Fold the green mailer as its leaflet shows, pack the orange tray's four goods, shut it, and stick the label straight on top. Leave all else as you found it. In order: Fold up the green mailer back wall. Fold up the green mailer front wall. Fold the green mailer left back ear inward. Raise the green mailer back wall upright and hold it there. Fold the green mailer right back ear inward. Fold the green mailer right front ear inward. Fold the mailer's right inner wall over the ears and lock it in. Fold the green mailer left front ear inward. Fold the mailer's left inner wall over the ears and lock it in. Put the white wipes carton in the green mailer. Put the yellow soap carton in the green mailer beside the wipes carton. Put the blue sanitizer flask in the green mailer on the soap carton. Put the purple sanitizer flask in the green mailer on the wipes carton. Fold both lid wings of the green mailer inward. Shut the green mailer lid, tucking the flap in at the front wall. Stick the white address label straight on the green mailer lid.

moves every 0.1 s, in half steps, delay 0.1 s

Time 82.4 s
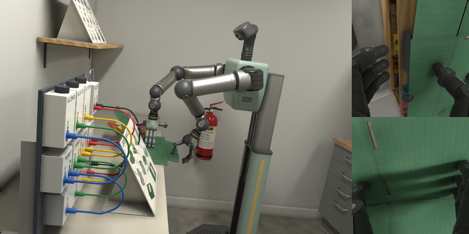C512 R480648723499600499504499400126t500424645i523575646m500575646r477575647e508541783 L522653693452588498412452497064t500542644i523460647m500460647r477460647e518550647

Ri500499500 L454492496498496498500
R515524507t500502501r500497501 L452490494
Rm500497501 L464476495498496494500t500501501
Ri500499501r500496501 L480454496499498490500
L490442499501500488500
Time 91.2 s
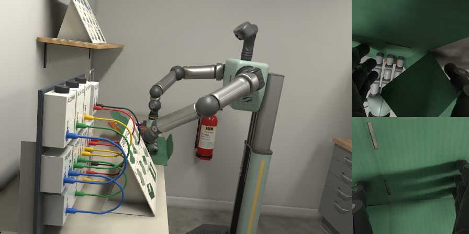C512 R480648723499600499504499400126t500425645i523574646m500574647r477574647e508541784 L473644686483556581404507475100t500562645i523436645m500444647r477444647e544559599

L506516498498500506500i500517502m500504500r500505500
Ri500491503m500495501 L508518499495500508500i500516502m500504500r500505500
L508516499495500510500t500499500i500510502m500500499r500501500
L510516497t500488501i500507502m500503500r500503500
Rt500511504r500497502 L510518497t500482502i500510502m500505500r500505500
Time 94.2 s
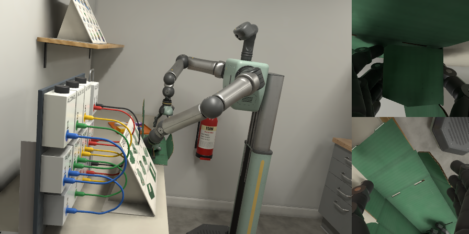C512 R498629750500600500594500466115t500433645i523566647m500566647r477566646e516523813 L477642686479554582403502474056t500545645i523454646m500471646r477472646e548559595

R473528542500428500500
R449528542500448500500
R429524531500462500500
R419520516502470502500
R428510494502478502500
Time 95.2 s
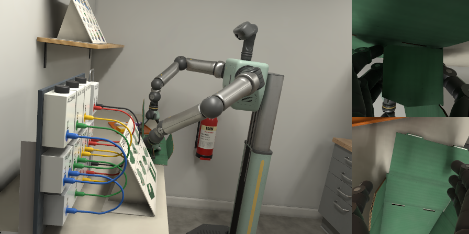C512 R479641753500600500593500537116t500432645i523566647m500566647r477566646e512525804 L477642686480554582403502474056t500545645i523454646m500471646r477472646e548559595

R550500502500478500500
R552500500500468500500
R541500485500454500500e503512508 Lt500497500i500506501m500489500r500489500
R525500468500440500500 Lt500499500i500504501m500486500r500486500e500508502
R507500460500448500500 Lt500503500i500501501m500486500r500485500
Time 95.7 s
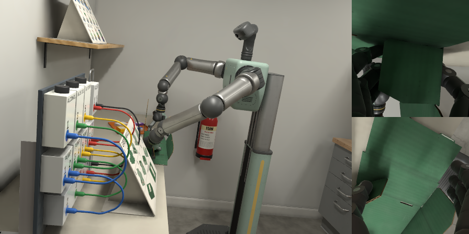C512 R491641751500600500577500564117t500432645i523566647m500566647r477566646e512525806 L477642686479554582403502474060t500544645i523455646m500466647r477467647e548559595

R496498474500476500500 Lr500491500
hold
R500498500500500500500 Li500504502
L502498500500500500500t500501500
R502500500 Li500505502
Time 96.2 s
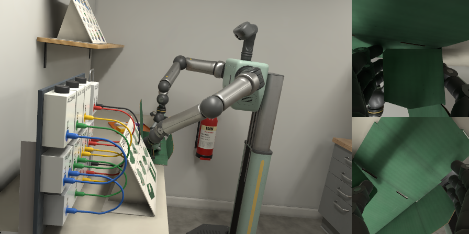C512 R491641747500600500565500576116t500433645i523566647m500566647r477566646e511524803 L477642686480554582403503474074t500547645i523453646m500456647r477455647e548559595

hold
Lt500499500i500500499
L504500502
hold
hold
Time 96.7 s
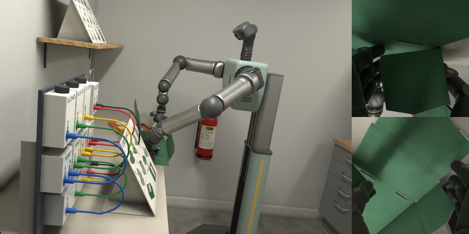C512 R491641746500600500565500576116t500433645i523566647m500566647r477566646e511524803 L477642686480554582403503474075t500548645i523455647m500455647r477455647e548559595

L504510498496500506500t500498500
L506518494493500508500
R506500504500504500500 L509522493
R506500504 Li500502501
R495500486500492500500
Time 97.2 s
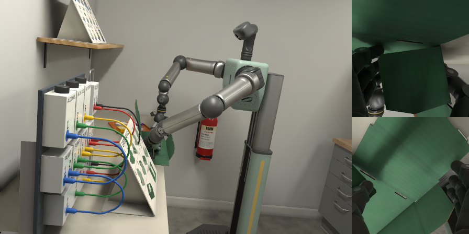C512 R491641747500600500566500576116t500433645i523566647m500566647r477566646e511524804 L477642686478554581403500474074t500547645i523454646m500455647r477455647e548559595

R481500464500480500500 Lt500498500
R471498456500482500500
R469498461500490500500 Li500502502
R480498478t500498500
hold
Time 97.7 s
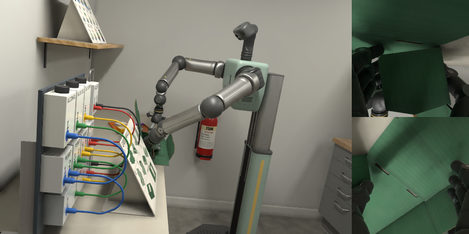C512 R485641739500600500557500582115t500433645i523566647m500566647r477566646e509525795 L477642686479554582403501474074t500547645i523454646m500455647r477455647e548559595

Lt500498500
Rt500498500
Rt500498500 L506522494496500506500
hold
hold
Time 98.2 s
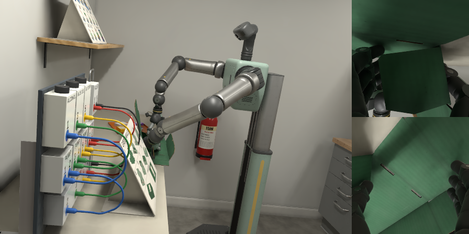C512 R485641739500600500557500582116t500432646i523566647m500566647r477566646e509525795 L477642686479554582403501474074t500547645i523454647m500455647r477455647e548559595

Rt500498499 Li500503501
R498500498
hold
R498500498
hold
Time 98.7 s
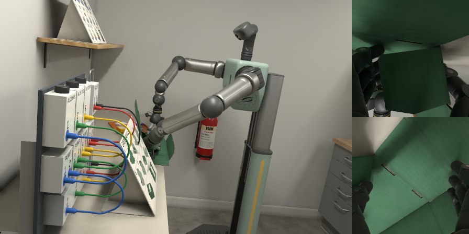C512 R485641738500600500557500582117t500432645i523566647m500566647r477566646e509525794 L477642686479554582403501474073t500547645i523454647m500455647r477455647e548559595

Rt500498499
hold
L508522495t500499500i500504500m500503500r500503500
L510522495t500496500i500502500m500502500r500502500
L510522495t500490500i500505500m500505500r500505500
L512522495t500484499i500508501m500507500r500507500
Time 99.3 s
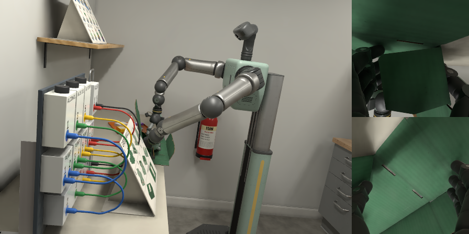C512 R485641738500600500557500582117t500431645i523566647m500566647r477566646e509525794 L477642686479554582403501474071t500546645i523455646m500457647r477457647e548559595

Rt500499500 Lt500485499
Lt500487498i500510500m500507499r500507499
Lt500492499i500510500
Lt500495499i500509500m500503500r500503500
Rt500500499 Lt500497500m500500501r500500501
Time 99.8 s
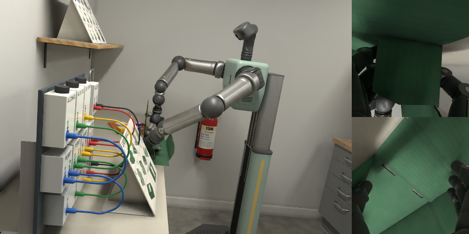C512 R485641738500600500557500582117t500431645i523566647m500566647r477566646e509525794 L478642686479554582403501474053t500537644i523457646m500466646r477466646e549559594

Lt500498500i500507501r500499501
Lt500499500m500498500r500498500
R508496525 Lt500499500i500506501
R521488570t500500501 Lt500499500
R530484599500502500500t500500501 Lt500499500r500499500
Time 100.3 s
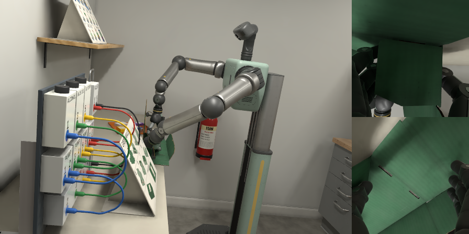C512 R486641742500600500557500582117t500432644i523566647m500566647r477566646e509525796 L478642686479554582403501474056t500539645i523457646m500465646r477465646e549559594

R536486601500506500500e540502597 Lm500499500
R553490588500510500500 Lt500499500i500505500
R582494577500514498500 Lr500499500
R612500561500512498500e558520585
R629508544502506500500e556532575 Lt500499500
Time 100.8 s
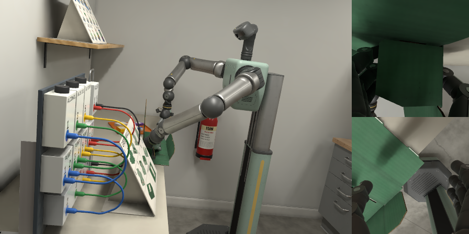C512 R502637767500600499564501577117t500432645i523566647m500566647r477566646e521523823 L478642686479554582403501474058t500540645i523458646m500464646r477464646e549559594

R623514524502502500500e538528547 L507522492
R596516498
R563516467
R525514440
R490506443
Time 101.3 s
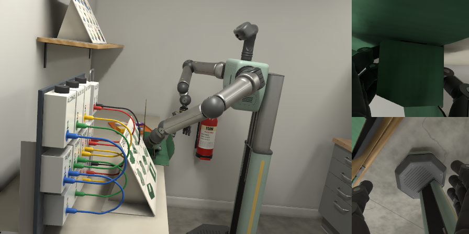C512 R527641765500600500565500576117t500432645i523566647m500566647r477566646e525532828 L478642686479554581403501474059t500540645i523458645m500464646r477464646e549559594

R462496467
R449488484
R447484486
R450484476
R452486468e477482466
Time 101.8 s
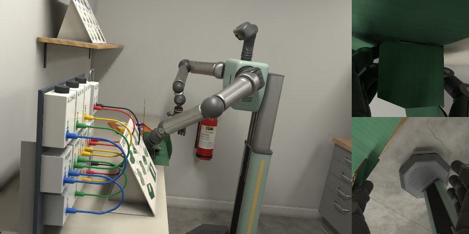C512 R515639758500600500565500576115t500433646i523566647m500566647r477566646e520530821 L478642686479554581403501474059t500541645i523458645m500464646r477464646e549559594

R463488459t500499499e475488462
R476492448e474498454
R490496443e474504450
R505502442t500497499e476508450
R518508445t500497499e480514452
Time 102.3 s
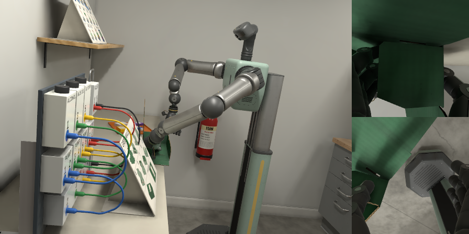C512 R509637746500600500565500576115t500434645i523566647m500566647r477566646e515528811 L478642686479554582403501474059t500541645i523457645m500464646r477464646e549559594

R530514452t500497499e482514452
R527514468e488514469
R515508487
hold
hold
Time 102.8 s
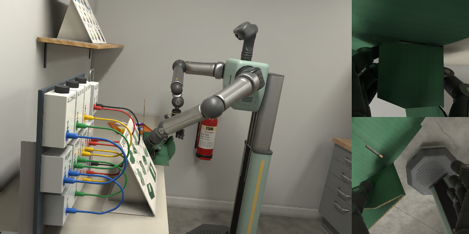C512 R514640737500600500565500576117t500431644i523566647m500566647r477566646e511532802 L478642686479554582403501474059t500541645i523457646m500464646r477464646e549559594

R478490546t500502501i500499500m500499500r500497501
R461484589498502500500t500507501i500495500m500495500r500494501
R480486601484518505500t500510501i500492500m500492500r500490501
R511494589469534510500t500512500i500490500m500490500r500489500e602502658
R529502570461542511500i500490500m500490500r500489500e626512652
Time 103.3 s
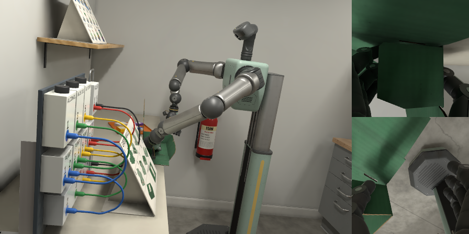C512 R511638757496599489574511566101t500440645i523558647m500558647r477557647e525530829 L478642686479554582403501474059t500541645i523457646m500464646r477464646e549559594

R532510551455548512500t500507500i500489500m500489500r500490500e646524634
R529516538451552512500t500505500i500489500m500489500r500490500e661534615
R524522530449552508500t500506500i500489500m500489500r500489500e650530584
R514534525448548502500t500508500i500490500m500490500r500491500e612524549
R507556519450538494500t500509500i500495500m500495500r500496500e565534521
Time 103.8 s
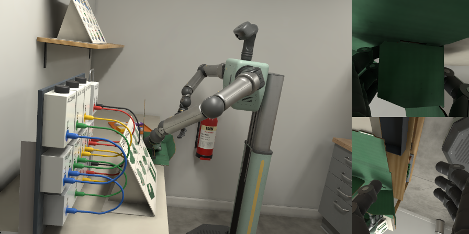C512 R517643766475585453593535514076t500449645i523542647m500542647r477541647e563537855 L478642686478554581403501474059t500541645i523458645m500464646r477464646e549559595

R501578512453528488500t500510500i500496500m500496500r500497500
R499598508453524484500t500505500i500500499m500500499r500500499
R502592504461520487500t500504499i500495499m500495499r500495499
R504550500478510494500t500500499i500499500m500499500r500499500
Rt500503500
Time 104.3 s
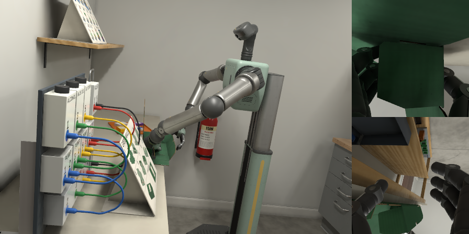C512 R517663768471567431596524483063t500457645i523537646m500537646r477537646e561550852 L478642686479554581403501474059t500541645i523457645m500464646r477464646e549559594

Rt500506500i500498500m500498500r500498500
Rt500516498i500492499m500492499r500492499
Rt500501500i500501500m500501500r500501500
Rt500498500r500503500
R502500494m500504501
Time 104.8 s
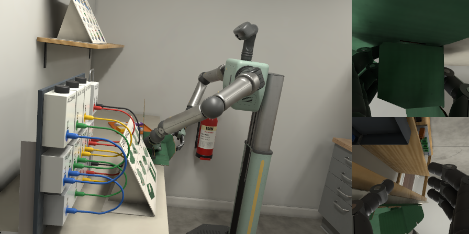C512 R517663768471566431596524483053t500464644i523535646m500535646r477535646e561550852 L478642686479554581403501474059t500541645i523458645m500464646r477464646e549559595

Ri500502500
hold
hold
R482498501
R466498503
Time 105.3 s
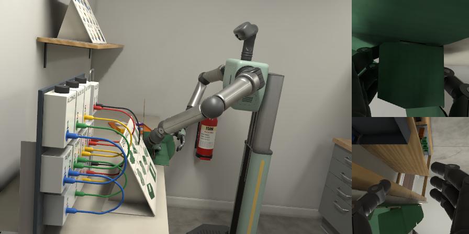C512 R516663768471566431596524483059t500461645i523538646m500538647r477538646e561550852 L478642686479554581403501474059t500541645i523458645m500464646r477464646e549559595

R460498503
R464492503
R476468502502498500500
R492442501504500500500
R498430498
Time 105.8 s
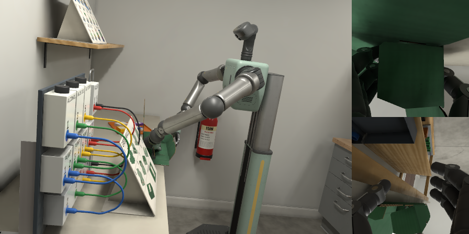C512 R508656769471567432596525484059t500461645i523538646m500538647r477538646e561546853 L478642686479554582403501474059t500541645i523457645m500464646r477464646e549559594

R497430492506500500500
R491432481510502503500
R490434471512504505500
R493438461516504505500
R498442454520506506500t500498501
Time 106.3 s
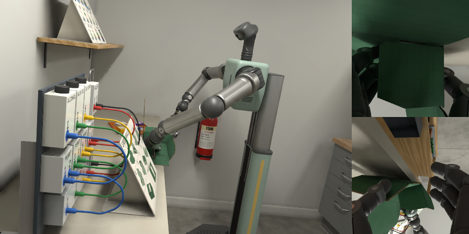C512 R507640765468572438595528484059t500461644i523538646m500538647r477538646e566540856 L478642686479554581403501474059t500541645i523458645m500464646r477464646e549559594

R507454442524508506500e465496487
R513466433526510506500e438502475
R518482427532514507500
R522496427536516505500
R517504435532516503500t500501500
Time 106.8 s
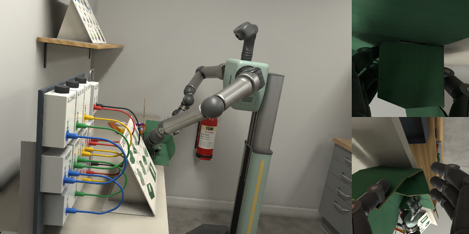C512 R510631748458583464591539483062t500459645i523538646m500538647r477538646e546541846 L478642686479554581403501474059t500541645i523458645m500464646r477464646e549559595

R508510448526514500500e371526383
R504514454524514498500e378532362
R501510466518512499500t500502499e409526381
hold
hold
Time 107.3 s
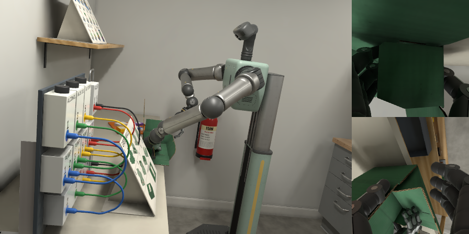C512 R510633739454587483588543481060t500460645i523538646m500538647r477538646e522546821 L478642686479554582403501474059t500541645i523457646m500464646r477464646e549559595

Rt500501500
hold
hold
hold
hold
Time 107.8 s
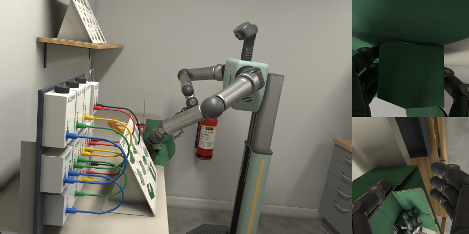C512 R511633739454587484588543481060t500460645i523538646m500538647r477538646e522547820 L478642686479554582403501474059t500541645i523458645m500464646r477464646e549559594

R502502498
hold
hold
R498498496502500502500
R483490489501500512500
R466484479502496522500
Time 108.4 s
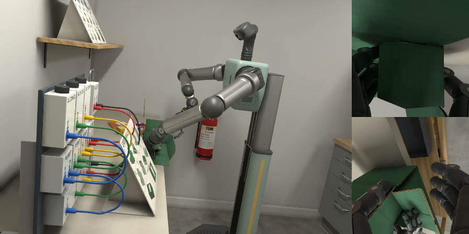C512 R510633739453587484588544481060t500461645i523538646m500538647r477538646e521547818 L478642686479554582403501474059t500541645i523458645m500464646r477464646e549559594

R473484466513488515500e462490427
R486488453524482502500e437462381
R484502449531480482500e441430379
R480518454535482463500t500500501e458416396
R474530476536490447500r500498501e473424414
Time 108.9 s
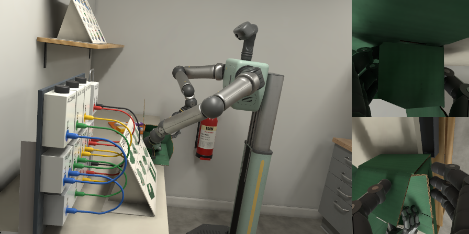C512 R504632730454589493589546501060t500461645i523538646m500538647r477539646e509535793 L478642686479554582403501474059t500541645i523458645m500464646r477464646e549559595

R470540498535498439500e485462431
R474550504524502444500r500499500
R482556505514504455500
R487552513506506470500i500499500m500499499r500499499
R492544523t500503500i500497500
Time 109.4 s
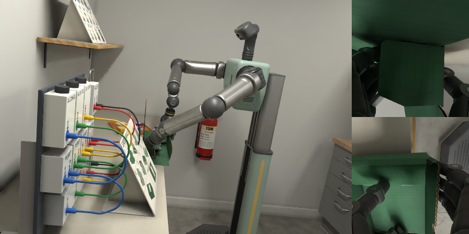C512 R500638724492599513599506511066t500459644i523543646m500542647r477542647e506531779 L478642686478553582403500474060t500541645i523460646m500464646r477464646e549559595

hold
Rm500497500
Rt500503501
Rr500498500
hold
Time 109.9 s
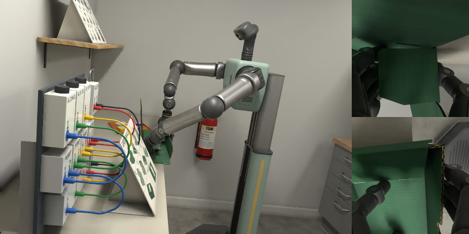C512 R498641726495599512599504511063t500460643i523540647m500540646r477541646e506532780 L478642686478553582403501474059t500541645i523460645m500464646r477464646e548559595

R500520526503504490500
R495522544503500490500i500499500
R491526560505494488500
R495526566509484489500
R503526560511472489500
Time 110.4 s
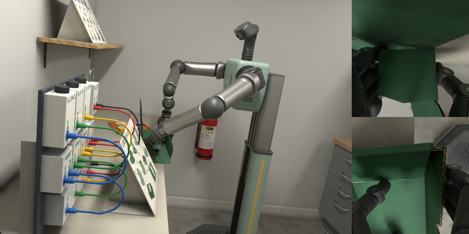C512 R497641729495599512598503519063t500460643i523541647m500540646r477540646e507531784 L478642686478553582403500474059t500541645i523460646m500464646r477464646e549559595

R508526553515458489500
R510524549519448493500t500503501m500499500
R508524547520444496500 Lt500503500i500499501m500495500r500495500
R503524542518442497500i500498500e497490484
R499522538516440501500r500499500e499492492
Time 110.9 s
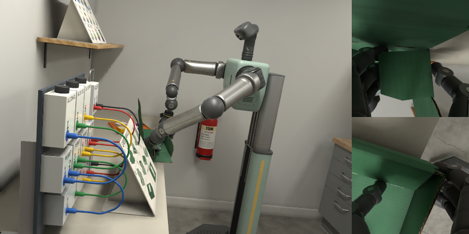C512 R498642737487597518581500558069t500453644i523541647m500539646r477539646e507529783 L478642687478553582403500474059t500540645i523460646m500463646r477463646e549559595

R496518532511440507500e500496506
R498518528510446507500e500510520 Lt500502500i500500501m500498500
R502516522508470501500e501516516 Li500500501
R507514517506492496500 Lt500501500
Li500499501
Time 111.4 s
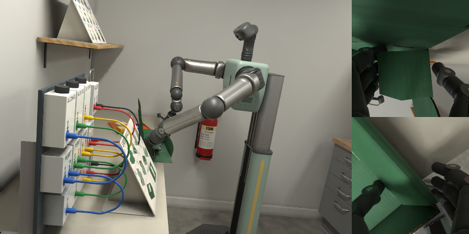C512 R496643741469594513544502590070t500452644i523539647m500539647r477539646e507527787 L478642686478554582403501474067t500543645i523459646m500458646r477459646e549559594

hold
R500500502500500500500 L500500502500500500500
hold
Li500499501
R506502504
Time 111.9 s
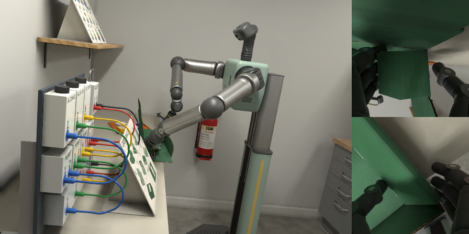C512 R495643740468594512543503590064t500458645i523539647m500539647r477539646e507526787 L477642687479553582404502474067t500543645i523457647m500458646r477459646e549560594

hold
Rr500498500 Li500502500
L502502498
L504510494496500502500i500503500
L509520489494500504500
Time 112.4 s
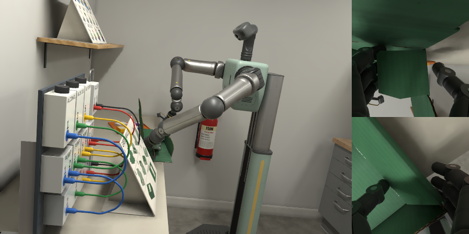C512 R495643741469594513544502590063t500459645i523539647m500539646r477540646e507526787 L478642687478553582403501474067t500543645i523457647m500458646r477459646e549559594

R508502499500512496500 L509524489494500504500i500503500
R513504491503522490500
R508506495504498496500r500500501 L507524487i500502500
R498506504505462508500e499506514 Li500502500
R491506511505444518500m500497500e508526549
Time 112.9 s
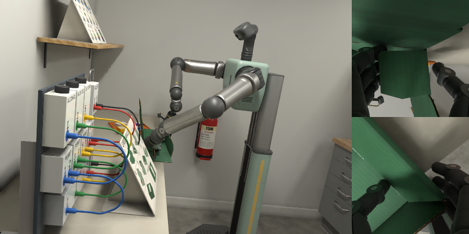C512 R497643740472595516548500588063t500460645i523539647m500541647r477538647e507527784 L478642686478553582404500474067t500543645i523458647m500458646r477459646e549559594

R487506513504440524500m500499500r500499499e515540569
R483506509504438526500e522540582
R481504507504438526500e527522588
R486502505503458518500e521504560 L505522488494502504500
R494500504501484508500e508498525
